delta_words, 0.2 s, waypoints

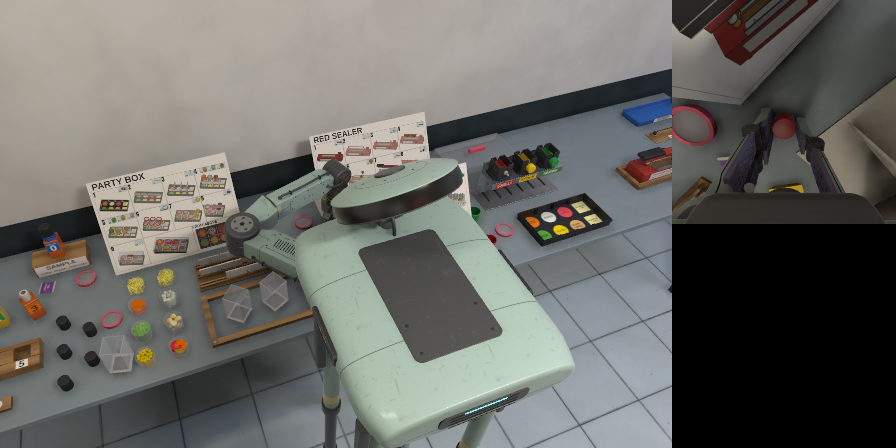R 4 1305 1225, 0 100 0, 91 0 -41, 29. Base. Camera 2107, 0 72 69, 100 0 0

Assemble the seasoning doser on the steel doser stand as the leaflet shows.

R up 15 tipaway 0 close 2 B500500500
